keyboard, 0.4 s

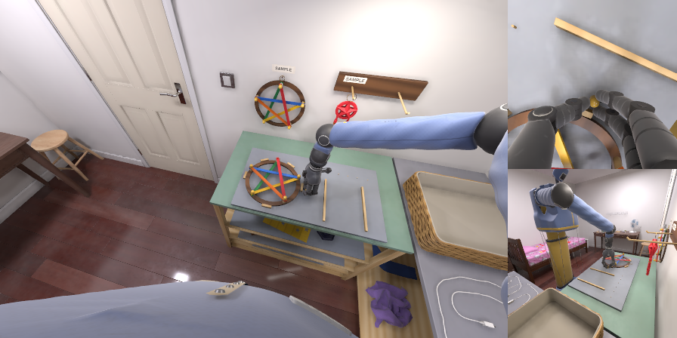R 275 847 542, 1 100 0, 7 0 -100, 6, tips 0 -15 176, 15 14 178, -15 12 178. Base. Camera 886, 0 78 62, 100 0 0

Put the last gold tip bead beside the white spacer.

> r7 x6
